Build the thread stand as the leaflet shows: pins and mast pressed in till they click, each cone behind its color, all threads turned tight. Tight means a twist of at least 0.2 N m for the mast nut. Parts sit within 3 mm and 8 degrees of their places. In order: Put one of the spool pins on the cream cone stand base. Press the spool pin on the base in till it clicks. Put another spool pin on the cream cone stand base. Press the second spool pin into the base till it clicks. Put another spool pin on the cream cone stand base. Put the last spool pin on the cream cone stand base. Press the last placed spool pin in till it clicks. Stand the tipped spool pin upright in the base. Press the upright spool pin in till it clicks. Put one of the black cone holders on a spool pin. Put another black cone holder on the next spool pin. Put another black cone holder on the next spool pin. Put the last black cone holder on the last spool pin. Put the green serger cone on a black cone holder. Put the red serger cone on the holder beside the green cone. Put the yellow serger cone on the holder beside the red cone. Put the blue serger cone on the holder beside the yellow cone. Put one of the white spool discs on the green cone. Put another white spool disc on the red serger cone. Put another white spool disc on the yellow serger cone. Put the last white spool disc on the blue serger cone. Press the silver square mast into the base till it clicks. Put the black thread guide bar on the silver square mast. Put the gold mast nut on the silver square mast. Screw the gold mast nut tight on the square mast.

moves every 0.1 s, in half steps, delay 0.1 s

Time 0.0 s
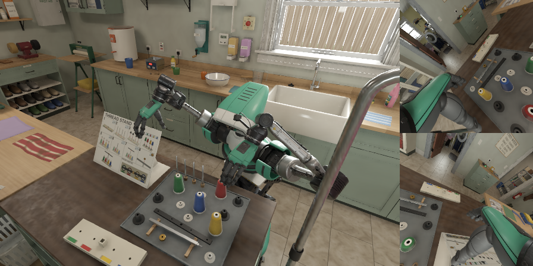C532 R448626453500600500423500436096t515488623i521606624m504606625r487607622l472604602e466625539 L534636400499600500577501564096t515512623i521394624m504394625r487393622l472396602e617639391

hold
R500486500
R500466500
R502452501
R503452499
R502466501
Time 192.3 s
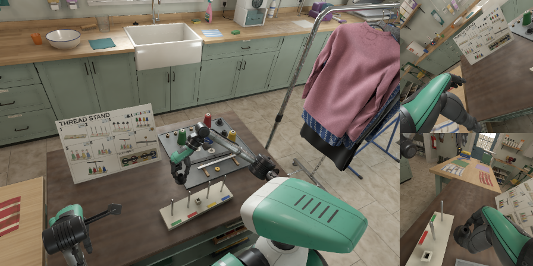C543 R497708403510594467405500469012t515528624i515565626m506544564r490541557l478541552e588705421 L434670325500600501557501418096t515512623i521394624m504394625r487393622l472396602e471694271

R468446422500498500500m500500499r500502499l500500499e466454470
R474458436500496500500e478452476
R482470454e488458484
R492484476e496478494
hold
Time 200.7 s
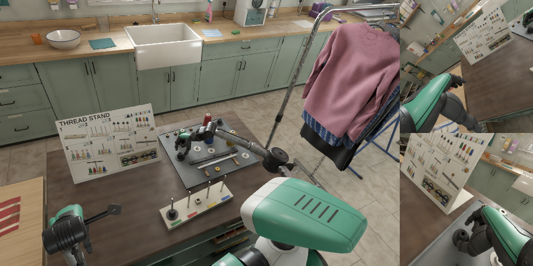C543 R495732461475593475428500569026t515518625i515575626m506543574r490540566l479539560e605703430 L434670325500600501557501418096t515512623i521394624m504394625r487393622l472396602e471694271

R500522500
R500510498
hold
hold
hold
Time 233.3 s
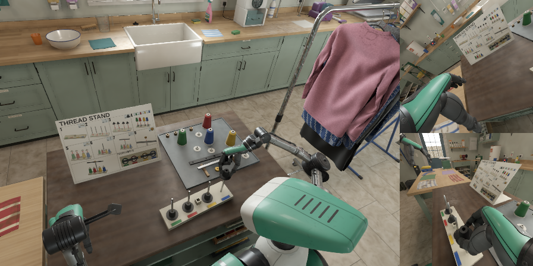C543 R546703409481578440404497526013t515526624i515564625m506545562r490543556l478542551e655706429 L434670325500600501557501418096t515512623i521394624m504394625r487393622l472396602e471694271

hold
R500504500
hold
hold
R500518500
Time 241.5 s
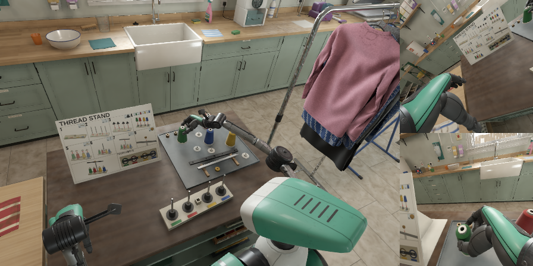C543 R497714484432571480471500596022t515520624i515569625m507544568r490540561l479539555e610701431 L434670325500600501557501418096t515512623i521394624m504394625r487393622l472396602e471694271

R495460402500482500500e528490506
R495468396500482500500m500500497r500501498l500501498e526494506
R495468394500480500500e520492504
R493470392498480500500
R493468392498480500500m500501498r500501499l500501499
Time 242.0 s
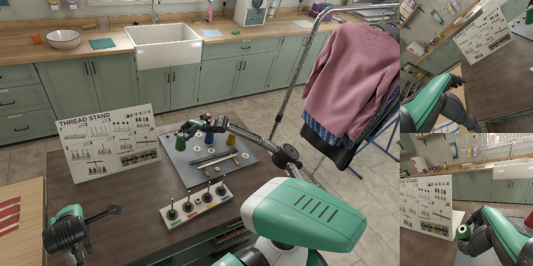C543 R495705459436571470457499590021t515520624i515569625m507544564r490541558l479540552e616698433 L434670325500600501557501418096t515512623i521394624m504394625r487393622l472396602e471694271

R495468392500480500500
R495468394500480500500
R495468394500480500500r499501499l500501499e494484498
R493468394500480500500e490480496
R493468394500482500500
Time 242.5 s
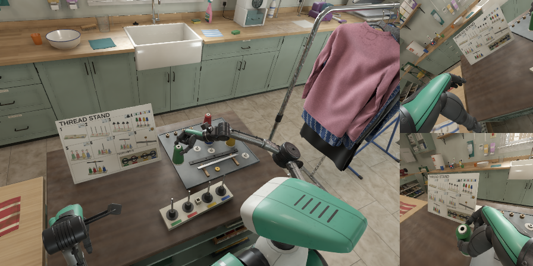C543 R494697431442571460443499582022t515520624i515569625m507545563r490542556l478541551e616696433 L434670325500600501557501418096t515512623i521394624m504394625r487393622l472396602e471694271

R493468394498482500500
R495470394498480500500
R495468396500480500500
R495470398500482500500e472476488
R495470404500484500500
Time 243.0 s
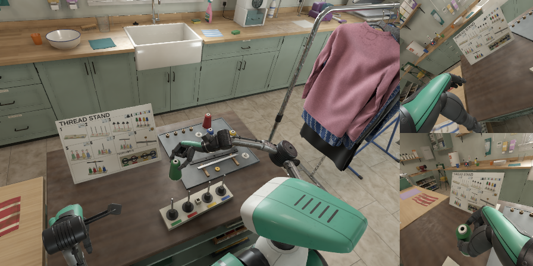C543 R492689404449570451430499571022t515520624i515569625m507545563r489542556l478542551e611691431 L434670325500600501557501418096t515512623i521394624m504394625r487393622l472396602e471694271

R496476420500486500500
R498484442500488500500
R498492472
hold
hold
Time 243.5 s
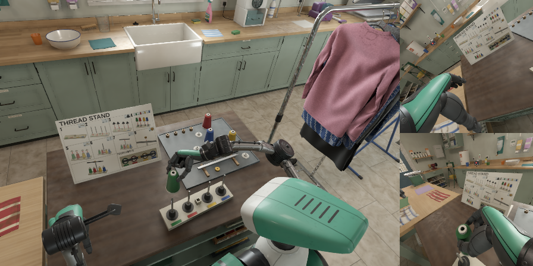C543 R491685388454571446424499565022t515520624i515569625m507545563r489542556l478542550e605687428 L433670325500600501557501418096t515512623i521394624m504394625r487393622l472396602e471694271

R502498500
R502498496
R502502476498500500500
R500510454
R500534446
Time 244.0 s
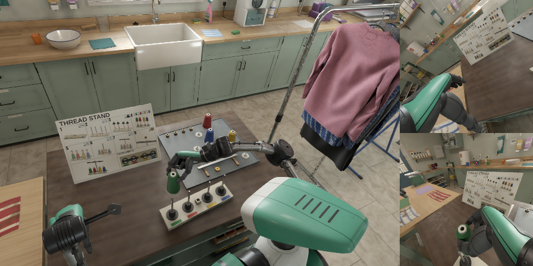C543 R492685386454570446424500565022t515520624i515569625m507545563r489542556l478542550e605687428 L434670325500600501557501418096t515512623i521394624m504394625r487393622l472396602e471694271

R500560456e496516502
R502582476498500500500e506532508
R502592494e510542510
R502580500t503517496r500501500e510538508
R502560498
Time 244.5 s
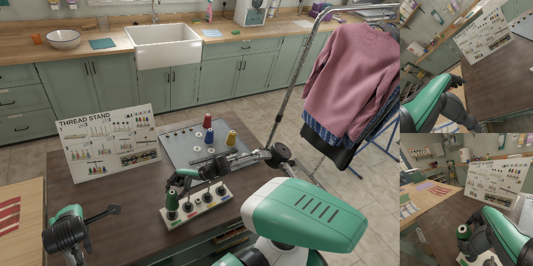C543 R491703378454570445424500565022t515520624i515569625m507545563r489542556l478542550e604693429 L434670325500600501557501418096t515512623i521394624m504394625r487393622l472396602e471694271

R500534500
R500520500
R500510500
R502510500
R500512500
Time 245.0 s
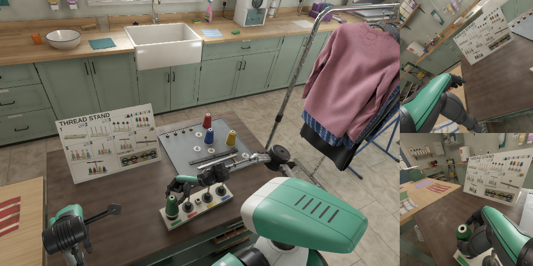C543 R491711378454570445424500565022t516520624i515569625m507545563r490543556l478542550e605698430 L434670325500600501557501418096t515512623i521394624m504394625r487393622l472396602e471694271

R500516500
R502522498
R504528498
R502526498
R502522500
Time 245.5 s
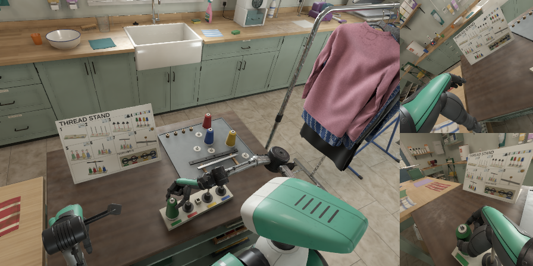C543 R492717378454570445424500565022t516520624i515569625m507545563r490543556l478542550e606701430 L434670325500600501557501418096t515512623i521394624m504394625r487393622l472396602e471694271

R500512500
hold
Rt500517497i502483495
hold
Rt500513498i502487497
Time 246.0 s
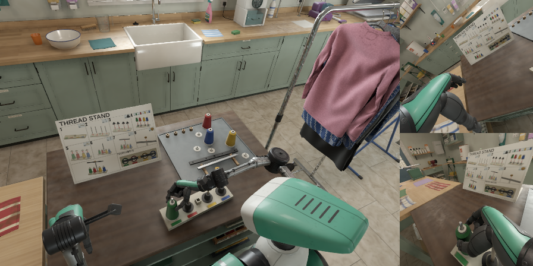C543 R492719378454570445424500564022t516520624i515568625m507545563r490543556l478542550e606703430 L434670325500600501557501418096t515512623i521394624m504394625r487393622l472396602e471694271

Rt500505499i500496499
R500498500t501500500i500501501
Rt500499500i500502500
Rt500499500i500502500
R500498500t500498500i500503500
R500492500t500495500i500507500m500499502r500499501l500499501
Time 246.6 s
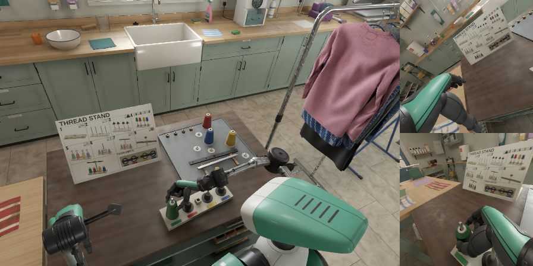C543 R492719378454570445424500565026t516517624i515570625m507545563r490543556l478542550e606703430 L434670325500600501557501418096t515512623i521394624m504394625r487393622l472396602e471694271

R502472500t499492500i500511500m500499506r500500503l501497503e500480500
R502448500t499495500m500498507r500499504l500499504e496466498
R502418498t499499500m500499507r501497505l501499503e492456496
R502402502i500501500m500500506r500497504l501500505e492452494
R510416530500508500500r500498504
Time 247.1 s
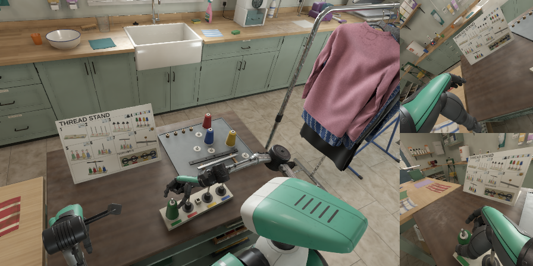C543 R492709378454570445424500565037t515510624i515582626m507543570r490541560l478540554e605697430 L434670325500600501557501418096t515512623i521394624m504394625r487393622l472396602e471694271

R518442562500516500500r500500502l500500504
R529476588500522500500r500500502
R531498602500526500500
R533512608500528500500r500501502e558508514
R531512608500528500500e554504510
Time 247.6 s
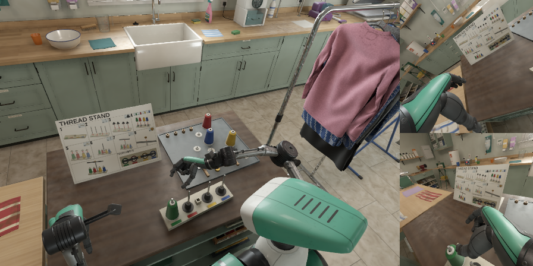C543 R497697394446570452434500575036t515512624i515582626m507543574r490539565l478539559e613692431 L434670325500600501557501418096t515512623i521394624m504394625r487393622l472396602e471694271

R533512606502528500500
R533512606502528500500
R533512606500526498500
R531512606500528498500
R531512606500528500500e536504502
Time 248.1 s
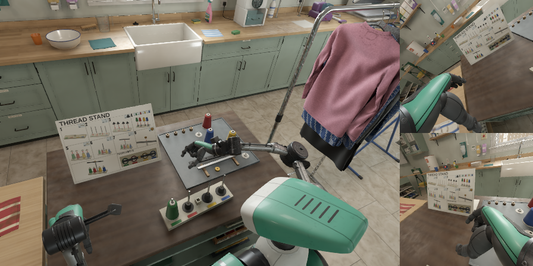C543 R504699420437570466452500588036t515512624i515582626m507543574r490540566l478539559e626695433 L434670325500600501557501418096t515512623i521394624m504394625r487393622l472396602e471694271

R531512606500528500500e532502500
R531510606500528500500e526502500
R531508606502528500500
R531514606500528500500
R531512606500528500500
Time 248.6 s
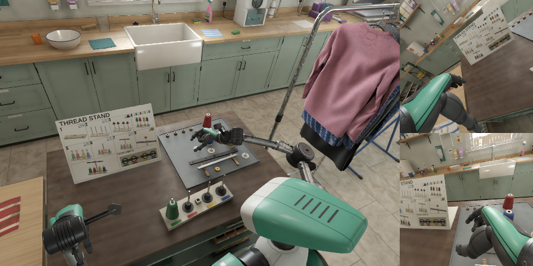C543 R512703451431570484477500597036t515512624i515582626m507543574r490540566l478539559e633696434 L434670325500600501557501418096t515512623i521394624m504394625r487393622l472396602e471694271

R531512606500528498500
R531510606500528498500e498498500
R531510606500528500500e496496500
R531510606502528500500e492498500
R531512606502528500500e484502500
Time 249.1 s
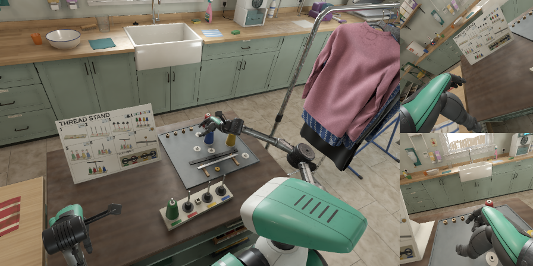C543 R520706479429571500501501600036t515512625i515582626m507543574r490540566l478539559e634697434 L434670325500600501557501418096t515512623i521394624m504394625r487393622l472396602e471694271

R529512606502528500500e476500500
R529512604500528500500
R529512604500528500500
R527510604500528500500
R525510598502528500500
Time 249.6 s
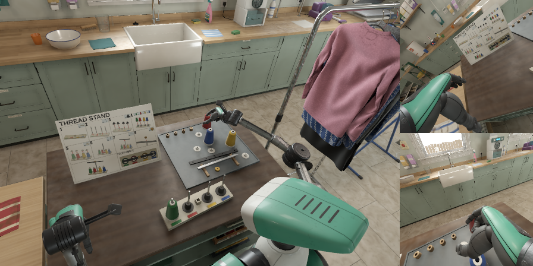C543 R528709507432571517525500597036t515512625i515582626m507544574r490540566l478539559e628697434 L434670325500600501557501418096t515512623i521394624m504394625r487393622l472396602e471694271

R520508578502522500500
R514504556502516500500
R506500530
hold
hold
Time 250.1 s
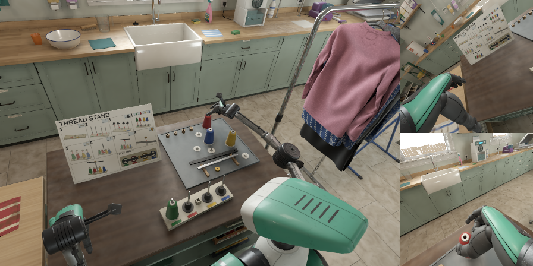C543 R533712525436571529540500591036t515512625i515582626m507544574r490540566l478539559e616696432 L434670325500600501557501418096t515512623i521394624m504394625r487393622l472396602e471694271

hold
R500516500
R500534500
R500546500e510514504
R500544498
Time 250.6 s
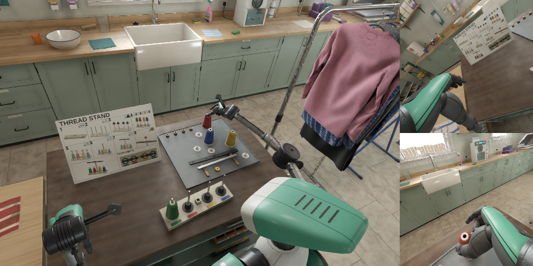C543 R533715525436571529541499591036t515512625i515582626m507544574r490540566l478539559e617698433 L434670325500600501557501418096t515512623i521394624m504394625r487393622l472396602e471694271

R500536498
R500526500
R500512500
hold
hold
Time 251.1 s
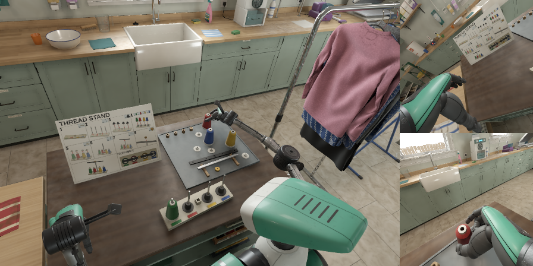C543 R533723525436571529541499591036t515512625i515582626m507544574r490540566l478539559e618701433 L434670325500600501557501418096t515512623i521394624m504394625r487393622l472396602e471694271

hold
Rt500505500i500495500
hold
Ri500495500
Rt500504500i500495500
Rt500504500i500495500
Rt500504500i500494500
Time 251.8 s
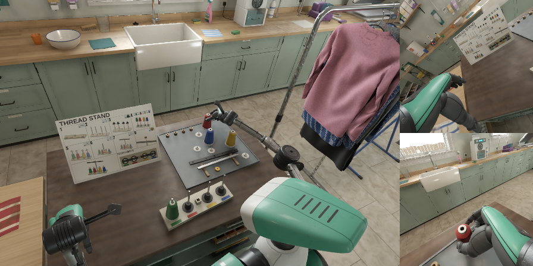C543 R533723525436571529541499591028t515517625i515576626m507544574r490540566l478539559e618701433 L434670325500600501557501418096t515512623i521394624m504394625r487393622l472396602e471694271

Rt500499500i500494500
Rt500501500i500498500
Rt501508499i501493499r500500499
Rt501516497i502488497m500500497r500500497l501500497
Rt501520496i502483495
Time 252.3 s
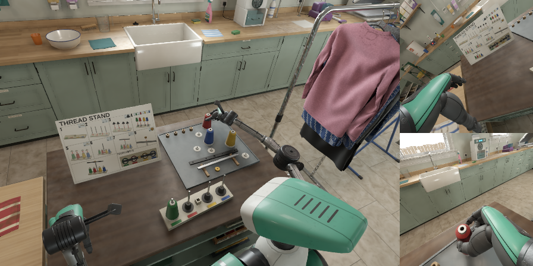C543 R533723525436571529541499591024t515518625i515571626m507543574r490540566l478539559e618701433 L434670325500600501557501418096t515512623i521394624m504394625r487393622l472396602e471694271

Rt501518496m500500497r500500497
R500488500t501519496i502482495m500500497r500500497l500500498
R502464498m500500497r500500497l500500498
R500434496m500500497r500500497l500501498
R500408492500498502500
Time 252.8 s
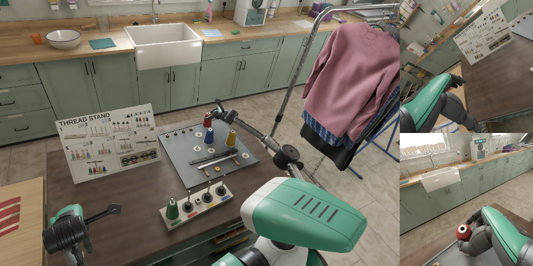C543 R533719525436571529541499591022t514520624i515570625m507544568r490540561l479540555e618700433 L434670326500600501557501418096t515512623i521394624m504394625r487393622l472396602e471694271

R496400476500492500500t503519496m500500497r500501497l500501498
R490406452500482500500e520466498
R484428428500474500500e538478502
R483452412500466500500m500501498r499501498l500501498e554490504
R481472402500462500500
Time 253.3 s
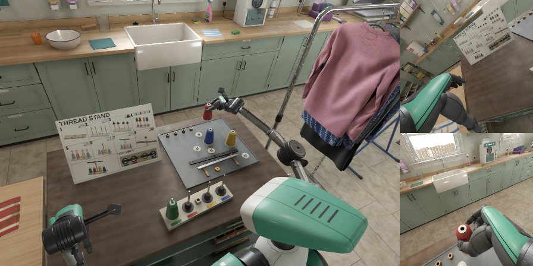C543 R530698514432571520528500596022t514520624i515570625m507544565r490541558l478541553e621692433 L434670325500600501557501418096t515512623i521394624m504394625r487393622l472396602e471694271

R479480400500460500500
R477482398500460500500m500501499r500502499
R477482396500460500500
R475482396500460500500
R475484398498460500500e520500498
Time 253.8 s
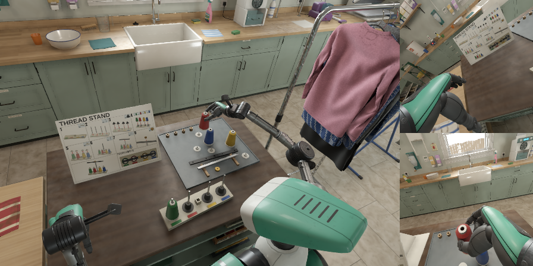C543 R524692487429571496494499600023t514520624i515570625m507545563r490543556l478542551e632693433 L434670325500600501557501418096t515512623i521394624m504394625r487393622l472396602e471694271

R475484398498460500500
R475482398500460500500
R475484398500460500500
R475484398498460500500
R475482398498460500500
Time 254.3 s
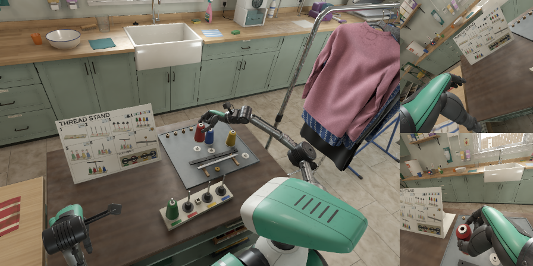C543 R518688461435571473461499592022t515521624i515570625m507545563r490543556l478542551e634693433 L434670325500600501557501418096t515512623i521394624m504394625r487393622l472396602e471694271

R475482398500460500500e482496500
R473484398500460500500e476496500
R473482398500462500500e470496500
R473484398498462500500t503518496e462500500
R473482398498460500500e460498498
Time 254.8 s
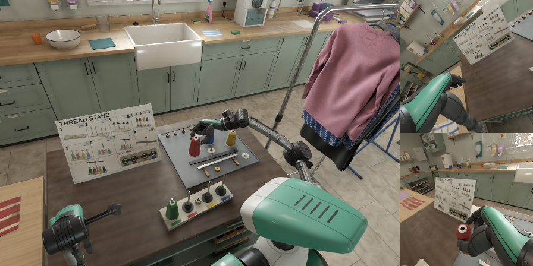C543 R512684433448571452432500573022t515521624i515570625m507545563r490543556l478542551e629693433 L434670325500600501557501418096t515512623i521394624m504394625r487393622l472396602e471694271

R473482400500460500500e454494494
R475480398500462500500e452492492
R475484398500462502500
R473494402498464500500
R478506424498470500500
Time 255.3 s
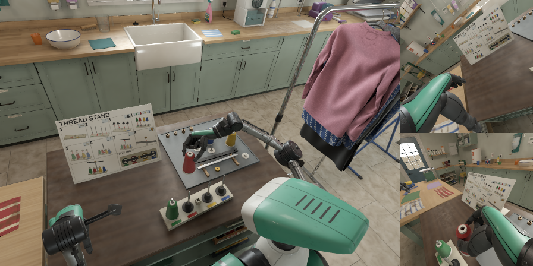C543 R505680407468571437411500546022t516521624i515570625m507545563r490543556l478542551e617692432 L434670325500600501557501418096t515512623i521394624m504394625r487393622l472396602e471694271

R488524454500482500500
R496528480500492500500
hold
R502504498
hold
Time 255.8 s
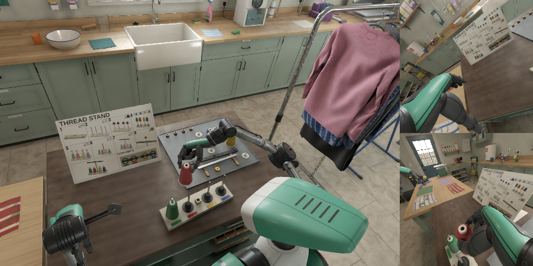C543 R503684398476571434406500535022t516521624i515570625m507545563r490543556l478542551e611695431 L434670325500600501557501418096t515512623i521394624m504394625r487393622l472396602e471694271

hold
R508500484500500502500
R516504466
R522516452
R524530450e528510508
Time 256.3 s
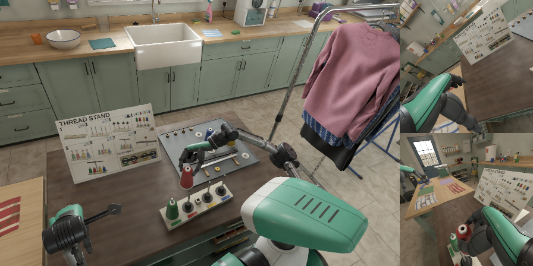C543 R505685393475570434406500535022t516521624i515570625m507545563r490543556l478542551e612695431 L434670325500600501557501418096t515512623i521394624m504394625r487393622l472396602e471694271

R516552466e526518508
R508570488
R500580500
R500576500
R500560498
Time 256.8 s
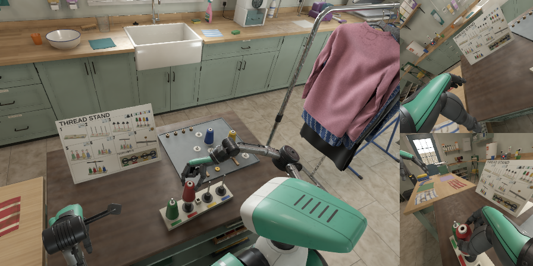C543 R508699388475570434406500535022t516521624i515570625m507545563r490543556l478542551e618702433 L434670325500600501557501418096t515512623i521394624m504394625r487393622l472396602e471694271

R502542500
R500526500
R500516500
R500510500
R502510500
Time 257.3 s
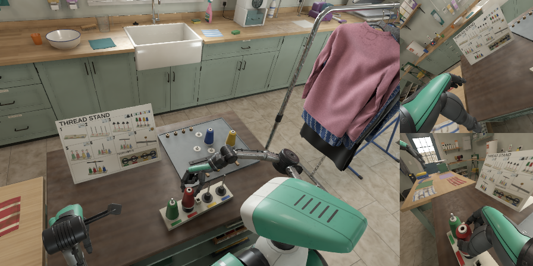C543 R508710387475570433406500535022t516521624i515570625m507545563r490543556l478542551e620707433 L434670325500600501557501418096t515512623i521394624m504394625r487393622l472396602e471694271

R502512500
R500514500
R500522500
R502528498e510508500
R502528498e510506500
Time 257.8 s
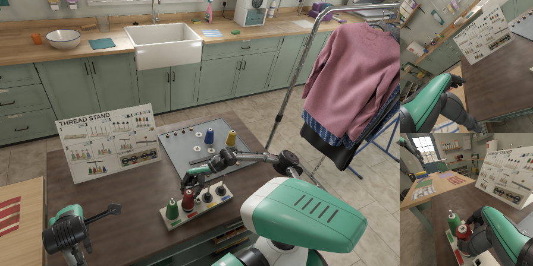C543 R508715387475570434406500535022t516521624i515570625m507545563r490543556l478542551e621709433 L434670325500600501557501418096t515512623i521394624m504394625r487393622l472396602e471694271

R502522500
hold
R500504500
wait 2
Rt500513497i501487497
R500500500t500505499i500495499
Rt500499500i500501500
R500498500t500499500
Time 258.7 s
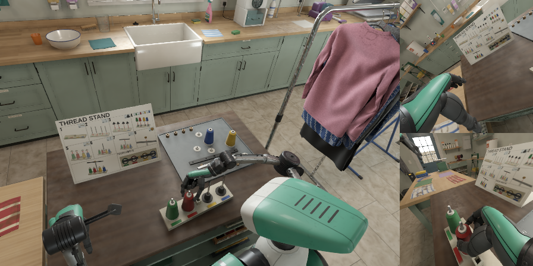C543 R508719387475570434406499535024t517519624i515571625m507545563r490543556l478542551e622711433 L434670325500600501557501418096t515512623i521394624m504394625r487393622l472396602e471694271

Rt500498500i500502500
R500494500t500498500i500502500
R500474498t500495500i500507500m500499502r500499501l500499501
R500446498t499493500i500509500m500499505r500499502l500500503
R502418500t499495500m500500506r500498506l500499503
R504402504502500500500m499500506r500499504l501498506
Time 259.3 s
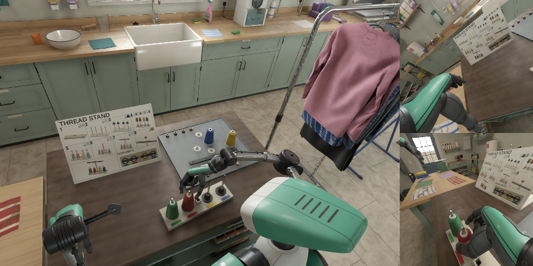C543 R508711387475570433406500535034t516513624i515579625m507544566r490542557l478541553e621708433 L434670325500600501557501418096t515512623i521394624m504394625r487393622l472396602e471694271

R516416528506502498500m499500505r500499507
R532444556512504494500m500499505r500499505l500500503e520462502
R547478582516506492500r500499503l500500502e542474504
R553500592518506492500r500500502e550486504
R553512598518506490500r500500501e550494502
